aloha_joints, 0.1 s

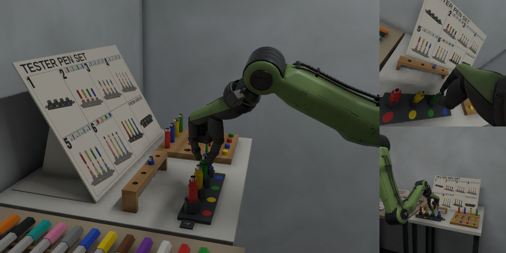R joints -4 17 119 -79 28, 456 -264 928, 4 -2 -100, 93 -36 4, 5, tips 16 32 124, 16 60 126, 7 44 68, -10 41 60. Torso joints 812. Camera 269 366 1208, 31 -90 -31, -94 -34 3
[-0.069, 0.303, 2.081, -1.380, 0.484, 0.05, 0.016, 0.032, 0.124, 0.016, 0.060, 0.126, 0.007, 0.044, 0.068, -0.010, 0.041, 0.060, 0.812]

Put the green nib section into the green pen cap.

[-0.091, 0.316, 2.112, -1.345, 0.476, 0.10, 0.016, 0.030, 0.124, 0.015, 0.064, 0.126, 0.006, 0.044, 0.067, -0.010, 0.042, 0.059, 0.812]
